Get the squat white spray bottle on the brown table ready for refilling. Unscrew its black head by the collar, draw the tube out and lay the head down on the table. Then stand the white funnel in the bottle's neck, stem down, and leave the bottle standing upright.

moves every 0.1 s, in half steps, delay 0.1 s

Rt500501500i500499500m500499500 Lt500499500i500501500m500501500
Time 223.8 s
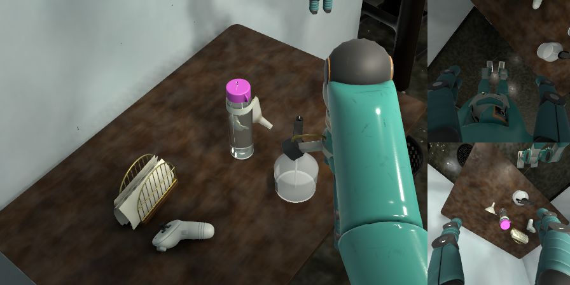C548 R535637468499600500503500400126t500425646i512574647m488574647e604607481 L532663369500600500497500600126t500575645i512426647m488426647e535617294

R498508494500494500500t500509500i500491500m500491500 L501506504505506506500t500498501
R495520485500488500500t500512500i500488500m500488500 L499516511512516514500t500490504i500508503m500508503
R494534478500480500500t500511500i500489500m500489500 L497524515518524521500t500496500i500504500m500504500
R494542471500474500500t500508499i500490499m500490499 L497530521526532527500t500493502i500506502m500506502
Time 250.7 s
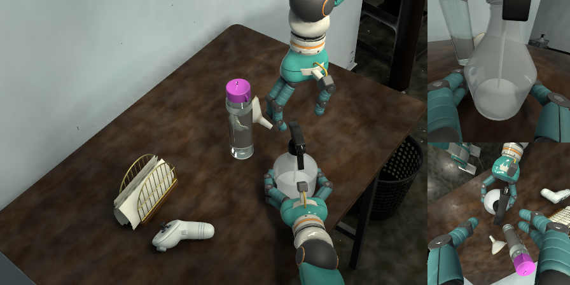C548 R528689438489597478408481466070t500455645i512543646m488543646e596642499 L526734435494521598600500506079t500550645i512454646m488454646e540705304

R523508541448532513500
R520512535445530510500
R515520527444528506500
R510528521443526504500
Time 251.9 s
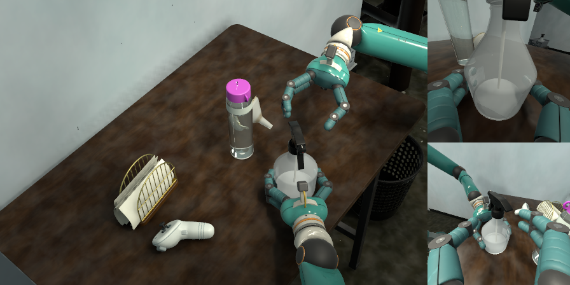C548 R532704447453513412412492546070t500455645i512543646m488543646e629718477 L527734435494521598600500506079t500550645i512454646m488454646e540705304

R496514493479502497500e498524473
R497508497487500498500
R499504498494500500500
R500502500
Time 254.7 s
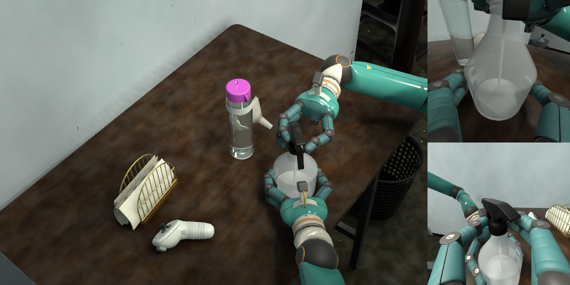C548 R525707434452500412412500548028t500473646i512514647m488523647e625724470 L526734435494521598600500506079t500550645i512454646m488454646e540705304

Rt500504499i500498499m500497499
Rt500510497i500495497m500493498
R498500501500492500500t500516495i500491496m500489497
R498500501500484500500t500515495i500489495m500490497
R496502501500476500500t500515495i500489496m500490497
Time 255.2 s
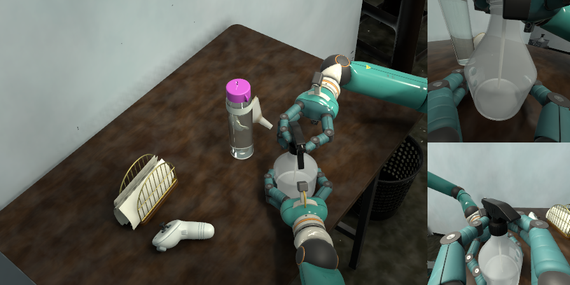C548 R525707434456500410410500544024t500476645i512513646m488521646e622724472 L526734435494521598600500506079t500550645i512454646m488454646e540705305

R496502501500472500500m500490497
R497502503500470500500
R497502503500470500500
R496500501500470500500
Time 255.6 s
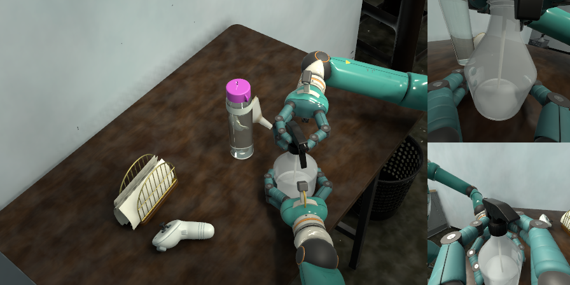C548 R525707434475499403403500525024t500476645i512513646m488521646e610722476 L527734435494521598600500506079t500550645i512454646m488454646e540705305

R496496501502470499500
R497494503503476500500
R498494501501484502500
R500496500500490500500t500510497i500494498m500494499
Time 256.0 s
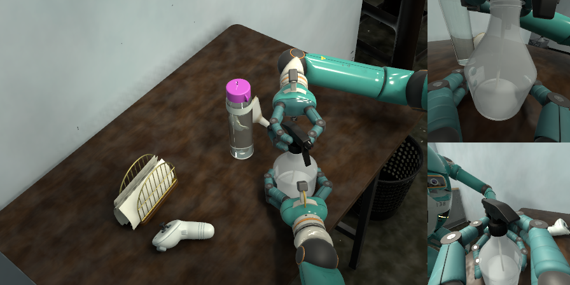C548 R525706435494500400400500506024t500476645i512512646m488521646e600719478 L526734435494521598600500506079t500550645i512454646m488454646e540705305

R497498500500494500500
Rm500493498
R500498500
R500498500500500500500
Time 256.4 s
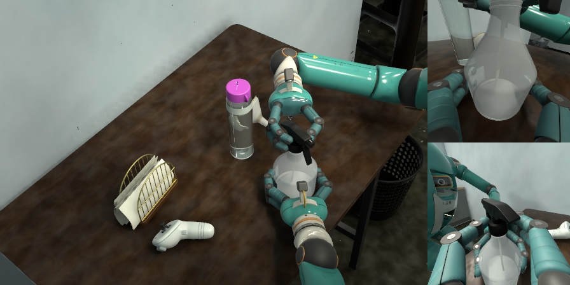C548 R525706434498500400400500502024t500476645i512513646m488521646e598719478 L526734435494521598600500506079t500550645i512454646m488454646e540704305

R500500500
R500498500 Lt500477499i500520497m500519498
R500484500 Lt500492500i500507500m500507500
R500464500 Lt500501500i500499500m500499500
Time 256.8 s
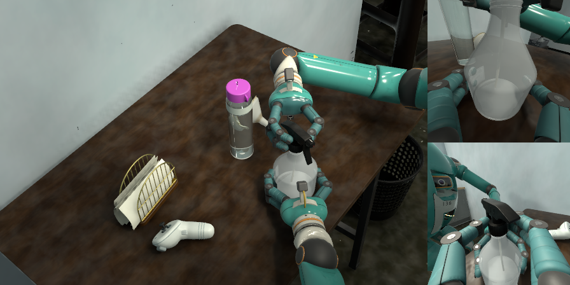C548 R525704434498500400400500502024t500476645i512513646m488521646e598718479 L526734435494521598600500506080t500550645i512453646m488453646e540704305

R500434503 Lt500502500i500498500m500498500
R501410502e487468527 Lt500503500i500497500m500497500
R500398500e482462531 Lt500503500i500496500m500496500
R500400500e478462527 L499498496t500509500i500490500m500491500
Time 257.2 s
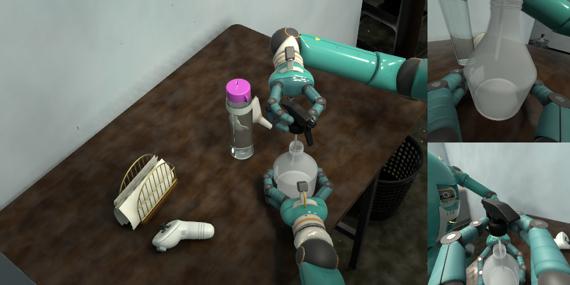C548 R525686434498500400400500502024t500476645i512513646m488521646e596712484 L527735435494521598600500506087t500554645i512450646m488450646e540705304

R498412501 L500490476t500506500
R500430500 L503480452i500494500
R500462500 L506470431m500498500
R500488500 L507462420e501486415
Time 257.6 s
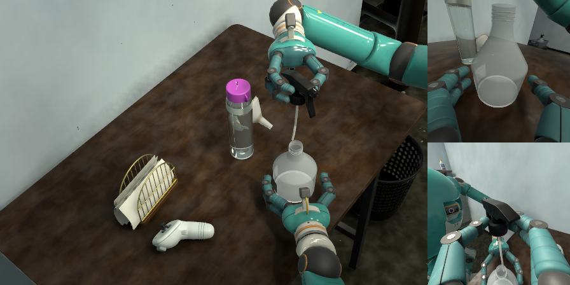C548 R525671435498500400400500502024t500476645i512513646m488521646e592706487 L527730425494521598600500506100t500560645i512442646m488442646e539704294

L506464415t500499500e504480412
L506472413e506472413
L508480408e509464413
L507484410e512458416
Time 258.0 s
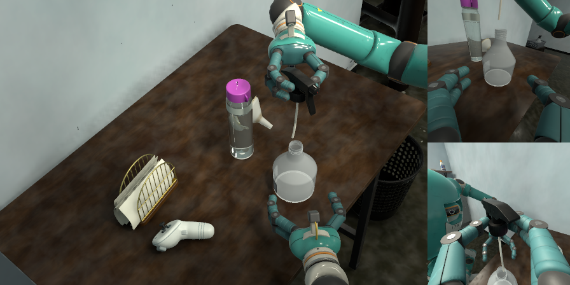C548 R525671435498500400400500502024t500476645i512513646m488521646e592706487 L528724406493521598600500507100t500559645i512442646m488442646e541698275

L506488421e512458429
L506490439e511464446
L502494466e504478470
Le501490492
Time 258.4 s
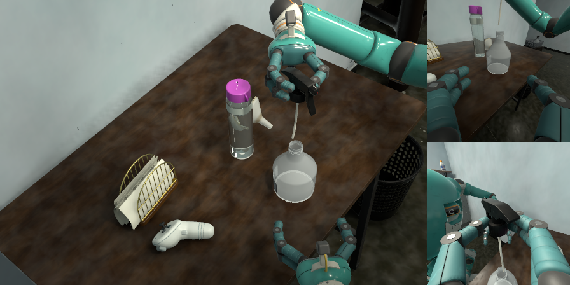C548 R525671435498500400400500502024t500476645i512513646m488521646e592706487 L529722392494521598600500506100t500559645i512442646m488442646e544691262

hold
hold
hold
L500500500
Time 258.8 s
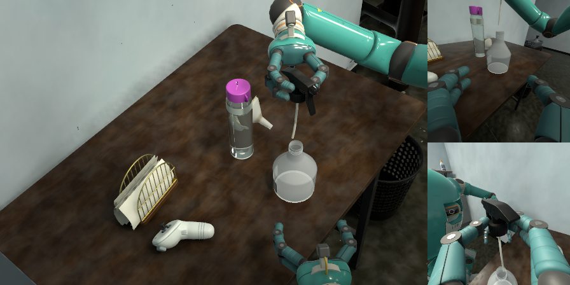C548 R525671435498500400400500502024t500476645i512513646m488521646e592706487 L529722392494521598600500506100t500559645i512442646m488442646e543691263

R504502505505500496500
R512506511511502488500
R520510517517504480500
R525512520522504473500
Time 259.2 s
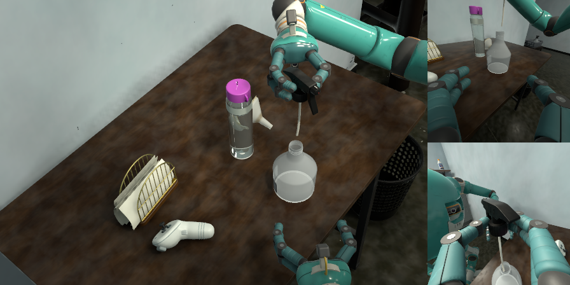C548 R527673437497507400400508504024t500476645i512513646m488521646e595703490 L529722392494521598600500506100t500559645i512442646m488442646e543691263

R528512523526506469500
R528512523528506471500
R528514523528506471500
R527516525526506469500
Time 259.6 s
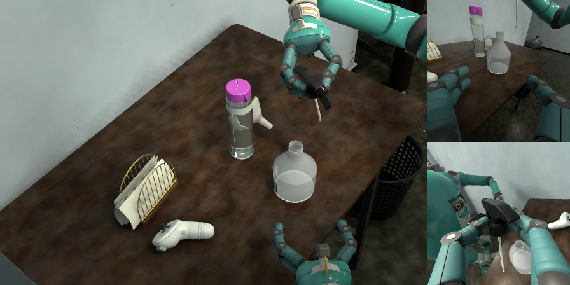C548 R533676442496528404405529512024t500476645i512513646m488521646e603692496 L529722392494521598600500506100t500559645i512442646m488442646e543691263

R527514525526504469500
R528512523526504469500
R528516523526506469500
R528522523526506469500
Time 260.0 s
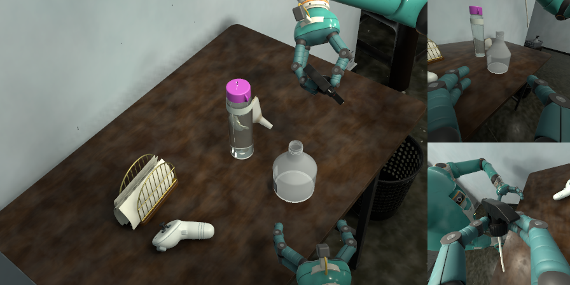C548 R539680447501546411415547523024t500476645i512513646m488521646e608682500 L529722392494521598600500506100t500559645i512442646m488442646e543691263

R528532523525506471500e519460510
R528550523526504472500
R527564525528504471500
R527568525526506469500
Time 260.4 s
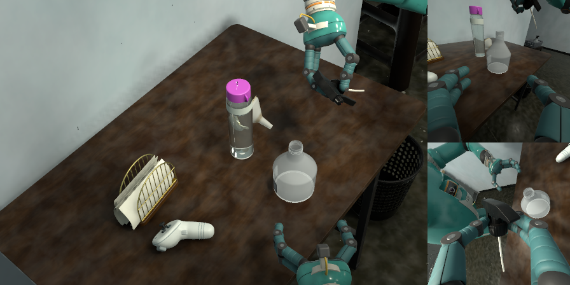C548 R546690453510562422428559537024t500476645i512513646m488521646e612676502 L529722392494521598600500506100t500559645i512442646m488442646e543691262

R528570523526506469500t500511497m500492498
R528572523526506469500i500493497m500491497
R528570523528506471500t500513496i500491497m500490497e505474503
R528570523528504471500t500514496m500489497e501468504
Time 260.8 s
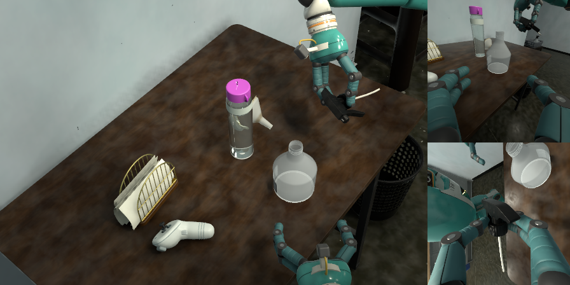C548 R552706458522572434445565552024t500476645i512513646m488521646e614672502 L529722392494521598600500506100t500559645i512442646m488442646e543691263

R528572523526504469500t500514495
R525576523525506471500i500490496
R520580517523506475500
R512586511518504481500
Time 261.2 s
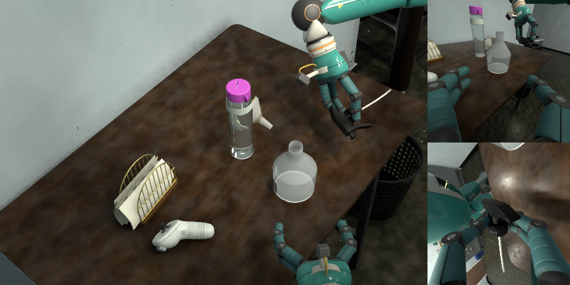C548 R558723463537577447461564566023t500476645i512513646m488521646e610667503 L529722392494521598600500506100t500559645i512442646m488442646e543691262

R504574505512502490500
R500548500
R499524498
R502508499500500500500
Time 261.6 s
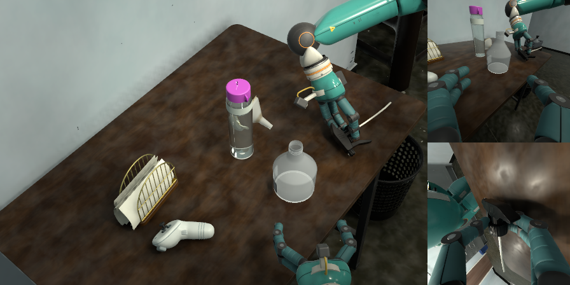C548 R559735464540577451465562570023t500476645i512513646m488521646e607669502 L529722392494521598600500506100t500559645i512442646m488442646e543691262

hold
R500500500
hold
Rt500507498i500495498m500494498
R500498500t500501500i500499500m500499500
R500496500t500499500i500501500m500502500
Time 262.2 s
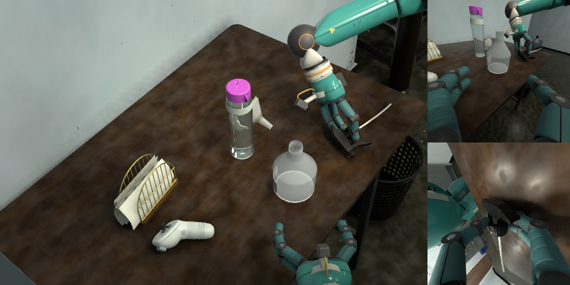C548 R559735464540577451465562570025t500475645i512513646m488522646e607669502 L529722392494521598600500506100t500559645i512442646m488442646e543691262

R500496500t500498500i500503500m500503500
R500496500t500497500i500504500m500504500
R500496500t500493500i500511500m500506500
R495486504t500495500i500513500
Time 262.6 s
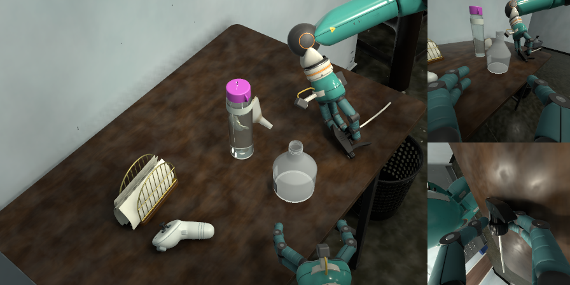C548 R559734464540577451465562570033t500472645i512518646m488526646e607669503 L529722392494521598600500506100t500559645i512442646m488442646e543691262

R489472512t500498500m500503500
R484456522t500501500
R481438527
R478424527500504500500
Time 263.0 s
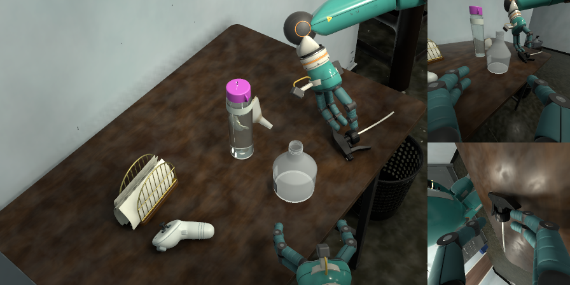C548 R555724468540577451465562570042t500470645i512528646m488529646e606665503 L529722392494521598600500506100t500559645i512442646m488442646e543691262

R476414524504510499500
R473428521510522499500
R469462516517540498500
R465488512521554497500
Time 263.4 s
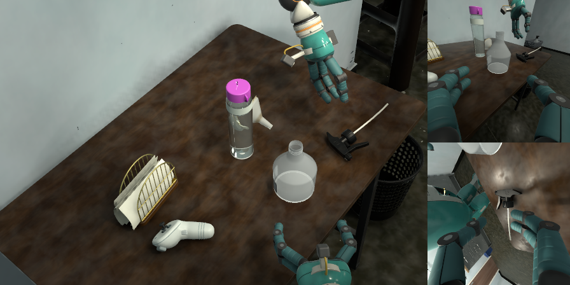C548 R549710472531581450478557579042t500470645i512529646m488529646e606660503 L529722392494521598600500506100t500559645i512442646m488442646e543691262

R464494510523558499500
R465494509524558500500
R465494509524558500500
R465494509524558500500
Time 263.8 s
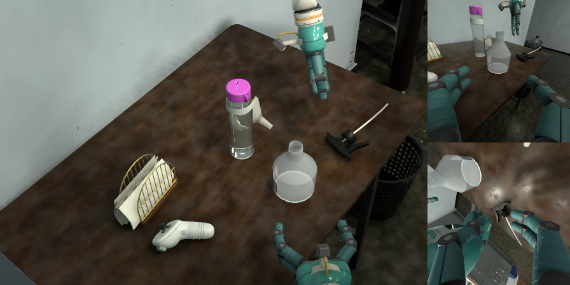C548 R541709474510589456516542589042t500470645i512529646m488529646e610660503 L529722392494521598600500506100t500559645i512442646m488442646e543691262

R465494509523558499500
R464494507523558499500e499474498
R464494507526556499500e494474500
R463494509523556496500e483476499
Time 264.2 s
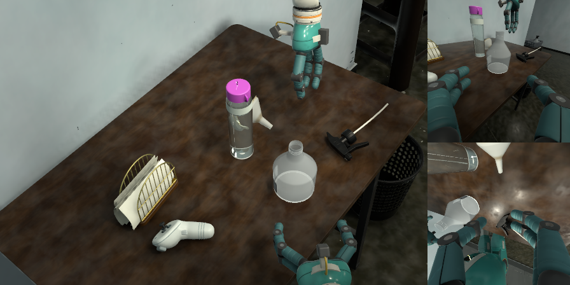C548 R533708477496596472554526580042t500470645i512529646m488529646e610656503 L529722392494521598600500506100t500559645i512442646m488442646e543691262

R460494508518558493500e470464496
R461500510515558487500
R459500511513558481500
R458502513507558478500
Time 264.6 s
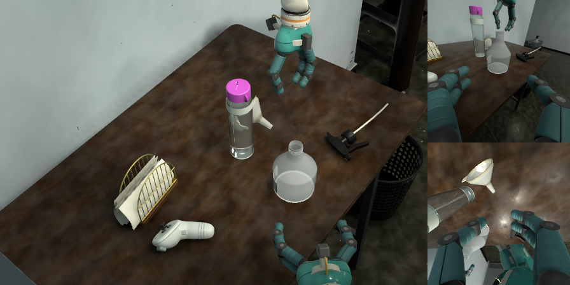C548 R524707479496599486585511552042t500470645i512529646m488529646e600647501 L529722392494521598600500506100t500559645i512442646m488442646e543691263

R458500513506558476500
R459500511507558478500
R459500511507558478500
R458502513507558478500
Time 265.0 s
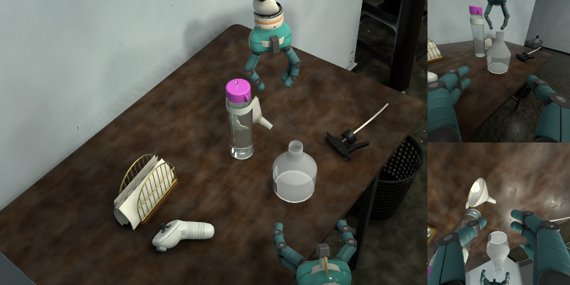C548 R515707482508599490599493510042t500470645i512529646m488529646e584633493 L529722392494521598600500506100t500559645i512442646m488442646e543691263

R456502514507558478500e417472447
R458500515507558478500e419488446
R459500514506556476500
R468508509506546482500
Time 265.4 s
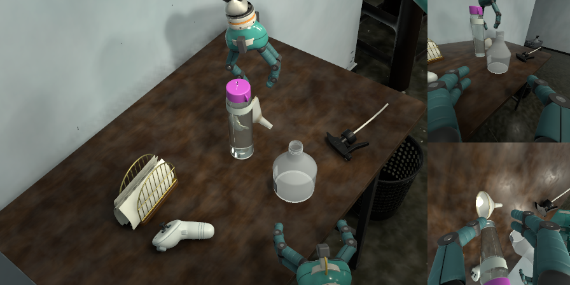C548 R506708485520597488591477467042t500470645i512529646m488529646e565629481 L529722392494521598600500506100t500559645i512442646m488442646e543691262

R486526502504528489500
R498530501502514496500
R500524500502508499500
R502514499
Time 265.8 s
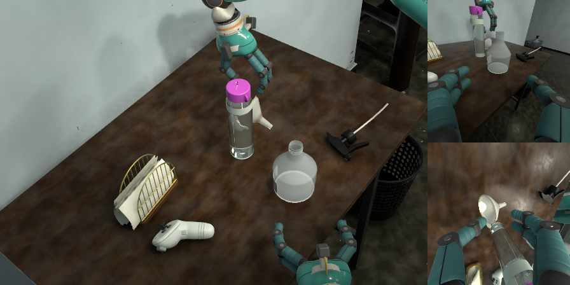C548 R504713485524596486584472453042t500470645i512529646m488529646e559632477 L529722392494521598600500506100t500559645i512442646m488442646e543691262

hold
R500502500500500500500
hold
R500500500
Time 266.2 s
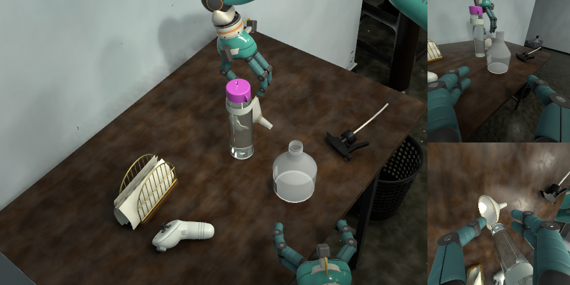C548 R504714484524596486584473453042t500470645i512529646m488529646e559632477 L529722392494521598600500506100t500559645i512442646m488442646e543691262

R502508499t500505500i500495500m500496500
R505522496
R506534492t500505500m500496500
R508540491t500505500i500495500m500496500
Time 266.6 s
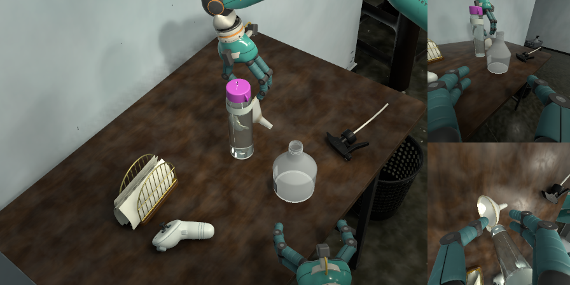C548 R505718483524596486584472453033t500475645i512524646m488525646e559633477 L529722392494521598600500506100t500559645i512442646m488442646e543691262

R509538492t500505500i500495500m500496500
R507530496t500505500m500496500
R503518497t500505500i500495500m500496500
Rt500505500i500495500m500496500
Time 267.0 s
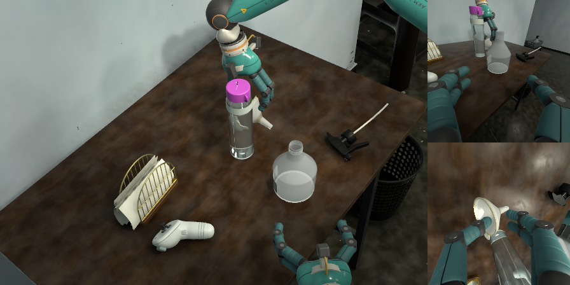C548 R506725482524596486584472453023t500481645i512519646m488521646e558635477 L529722392494521598600500506100t500559645i512442646m488442646e543691263

Rt500505500m500496500
Rt500505500i500495500m500496500
Rt500505500i500495500m500496500
Rt500505500i500495500m500496500
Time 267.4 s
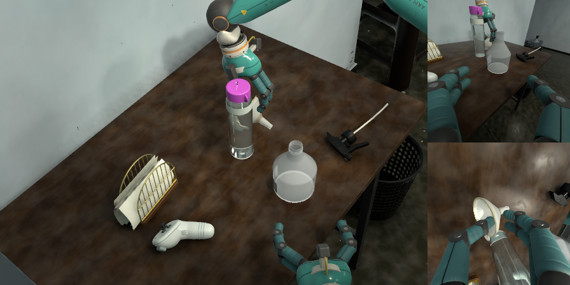C548 R506725482524596486584473453012t500487645i512514647m488516646e558635477 L529722392494521598600500506100t500559645i512442646m488442646e543691263

Rt500505500i500495500m500496500
Rt500505500i500495500m500496500
Rt500505500i500495500m500496500
Rt500504500i500495500m500496500
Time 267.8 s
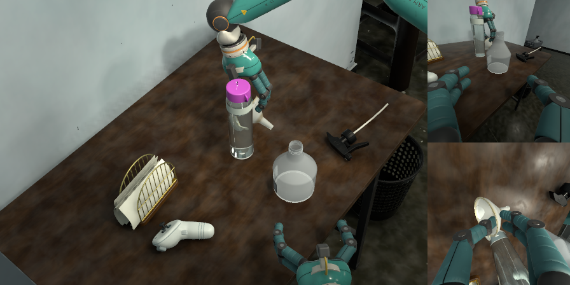C548 R506725482524596486584473453001t500492646i512509647m488512646e558635477 L529722392494521598600500506100t500559645i512442646m488442646e543691263

Rt500501500i500498500m500496500
Rt500503498i500497498m500498499
Rt500509495i500493496m500495497
Rt500515493i500489495m500491496
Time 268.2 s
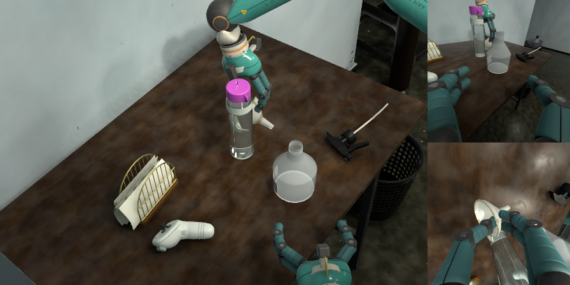C548 R506725482524596486584473453000t500493645i512507646m488511646e558635477 L529722392494521598600500506100t500559645i512442646m488442646e543691263

Rt500515493i500489495m500490496
hold
Rt500513493
R502488496500498503500m500490496
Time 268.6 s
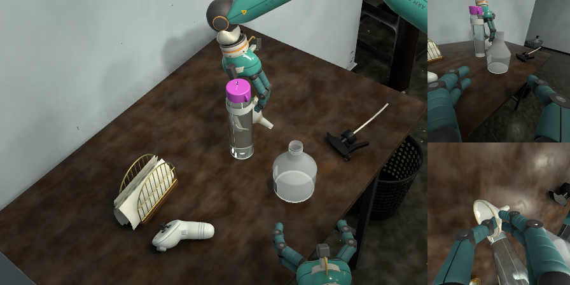C548 R506725482524596486584472453000t500495645i512507646m488510646e558635477 L529722392494521598600500506100t500559645i512442646m488442646e543691263

R505468490500494506500
R519450491499486508500
R540440500498476513500
R558442506496468517500
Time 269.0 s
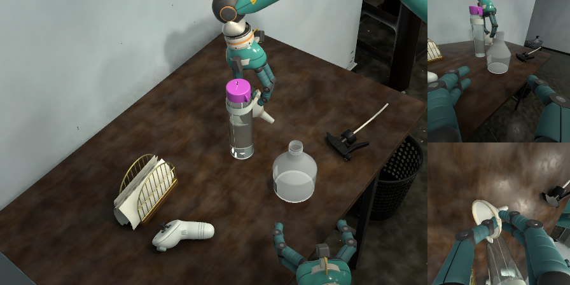C548 R511715481519598488590478462000t500495645i512507646m488510646e569629483 L529722392494521598600500506100t500559645i512442646m488442646e543691263

R569450506494462521500
R568456496494460524500e636588584
R561456485492462528500e622614564
R554454474492466531500 L500500500
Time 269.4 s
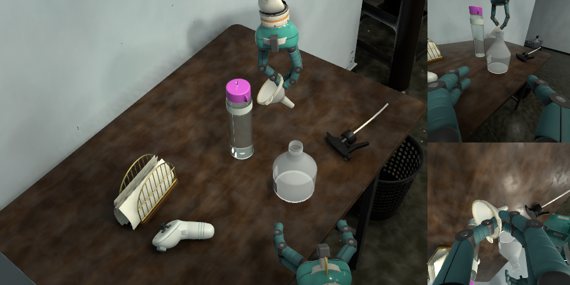C548 R525705481504599487599495490000t500495645i512507646m488510646e597645500 L529722392494521598600500506100t500559645i512442646m488442646e543691262

R545454461490470535500
R538456449489472536500
R529458438487472537500
R519458431486472536500
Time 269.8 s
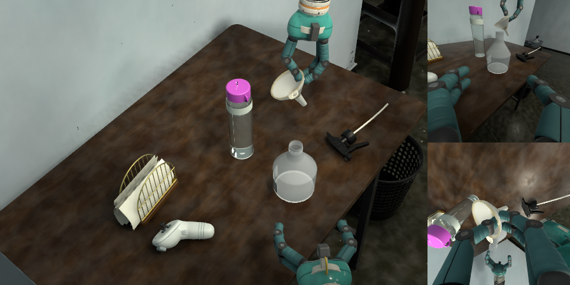C548 R533695470480595478597523511000t500495645i512507646m488510646e613664503 L529722392494521598600500506100t500559645i512442646m488442646e543691263

R510460423488472535500
R502462419488472535500
R497464418490470535500
R493468419493466532500
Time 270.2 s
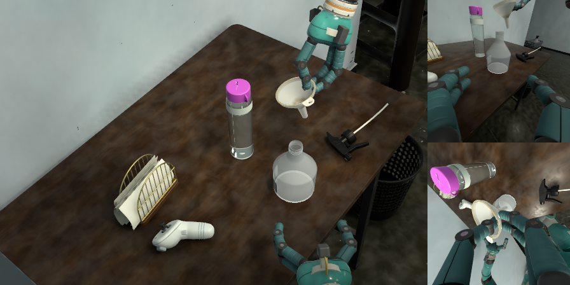C548 R534686452462585465583549528000t500495645i512507646m488510646e615673502 L529722392494521598600500506100t500559645i512442646m488442646e543691262

R488474425498464531500
R488488444498468525500
R495510473499478517500e505518496
R499520493498488510500
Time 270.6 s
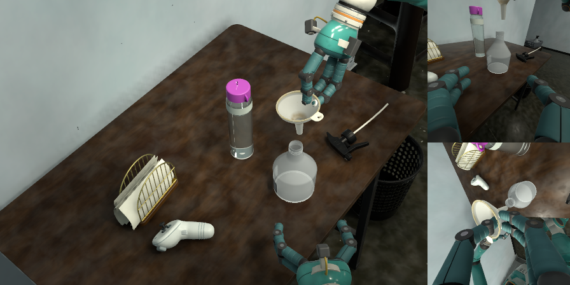C548 R531684440456577455564563545000t500495645i512507646m488510646e612676502 L529722392494521598600500506100t500559645i512442646m488442646e543691262

R499518498498494507500
R499512498498496504500
hold
hold
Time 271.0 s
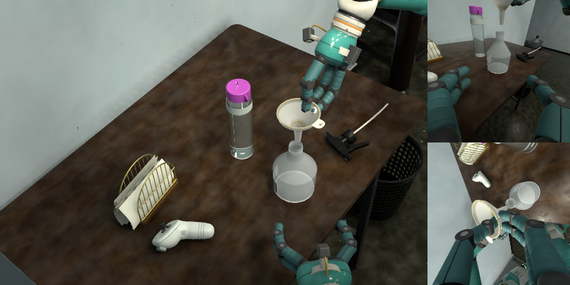C548 R531686440455575452560565546000t500495645i512507646m488510646e614679501 L529722392494521598600500506100t500559645i512442646m488442646e544691263

hold
R497510500501498502500
R494522500503496503500
R494534500
R497540500500498503500
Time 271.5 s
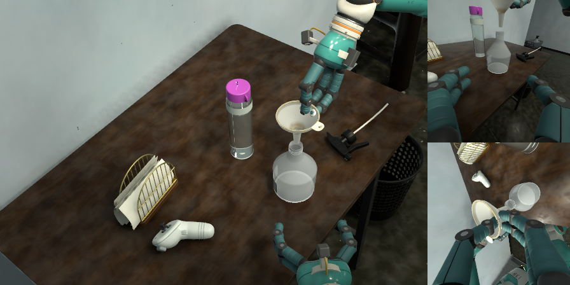C548 R530689440455575452559565548000t500495645i512507646m488510646e615681500 L529722392494521598600500506100t500559645i512442646m488442646e544691263

R499540498
R500536500500500500500
R500528500
R500518500
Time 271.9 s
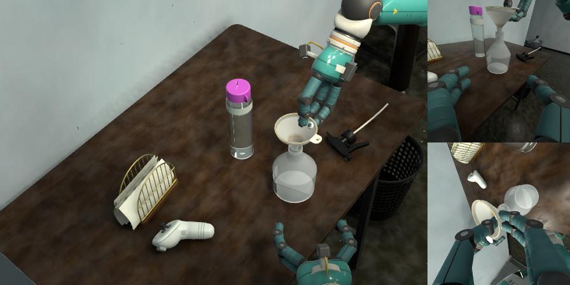C548 R530698440454575452558566548000t500495645i512507646m488510646e618685499 L529722392494521598600500506100t500559645i512442646m488442646e544691263

R500508500
R500502500
hold
hold
Rt500506497i500494498m500495498
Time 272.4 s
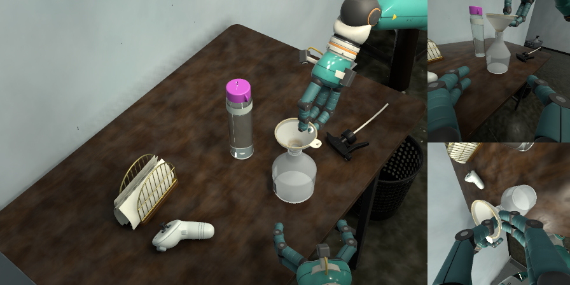C548 R530700439454575452558566548000t500495645i512507646m488510646e619685499 L529722392494521598600500506100t500559645i512442646m488442646e544691263

Rt500501500i500499500m500499500
Rt500499500i500501500m500502500
Rt500498500i500503500m500503500
Rt500496499i500504499m500504499
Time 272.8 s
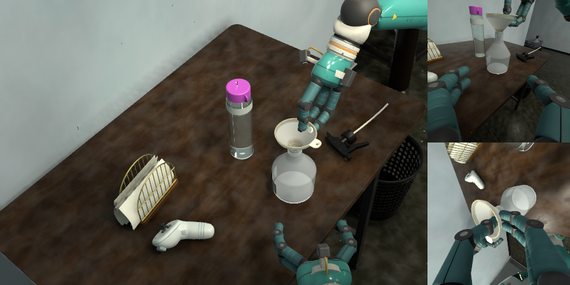C548 R530700440454575452558566548001t500493645i512509647m488512646e619685499 L529722392494521598600500506100t500559645i512442646m488442646e544691263

Rt500489500i500508500m500508500
Rt500486500i500511500m500510500
Rm500506501
hold
